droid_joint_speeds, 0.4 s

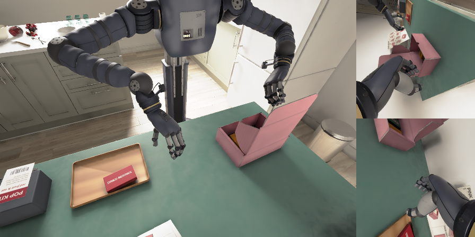R joints 67 68 -80 113 52 -47 9, 549 -285 955, 25 -25 -94, 75 67 2, 69, tips 15 4 124, 21 89 125, 4 88 125, -13 89 122, -27 91 108. L joints 33 66 -44 123 61 -39 -50, 522 212 987, 70 6 -71, -9 100 0, 33, tips 15 -23 125, 21 -71 125, 4 -71 125, -12 -72 121, -28 -73 109. Torso joints 735. Base. Camera 877 -373 1419, -67 26 -70, 37 93 0

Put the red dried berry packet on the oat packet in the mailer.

[-0.18, 0.25, 0.10, -0.18, -0.24, 0.01, 0.47, 0.28, 0.000, 0.000, 0.000, 0.000, 0.000, 0.000, 0.000, 0.000, 0.000, 0.000, 0.000, 0.000, 0.000, 0.000, 0.000, 0.00, 0.00, 0.00, 0.00, 0.00, 0.00, 0.00, 0.65, 0.000, 0.000, 0.000, 0.000, 0.000, 0.000, 0.000, 0.000, 0.000, 0.000, 0.000, 0.000, 0.000, 0.000, 0.000, 0.000, 0.000, 0.000, 0.000]
